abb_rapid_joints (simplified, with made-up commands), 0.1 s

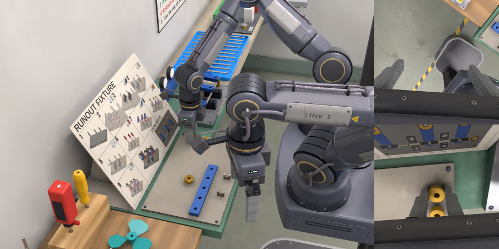R joints 0 53 19 99 -51 47 55, 468 -87 824, 0 0 -100, -3 -100 0, 27. L joints -23 -31 -33 110 -36 93 16, 210 415 1110, 0 0 -100, 42 -91 0, 110. Torso joints 516. Base. Camera 102 1078 1775, 25 -76 -59, -96 -28 -4
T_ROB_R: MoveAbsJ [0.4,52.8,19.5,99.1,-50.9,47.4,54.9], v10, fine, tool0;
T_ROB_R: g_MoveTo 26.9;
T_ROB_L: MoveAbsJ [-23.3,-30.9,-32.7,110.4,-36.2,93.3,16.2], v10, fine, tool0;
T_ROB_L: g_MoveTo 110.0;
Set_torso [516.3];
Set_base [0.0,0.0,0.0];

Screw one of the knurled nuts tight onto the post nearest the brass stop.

T_ROB_R: MoveAbsJ [0.4,52.1,19.9,99.1,-50.3,48.1,54.5], v30, fine, tool0;
T_ROB_R: g_MoveTo 1.3;
Set_base [0.1,-0.1,0.0];
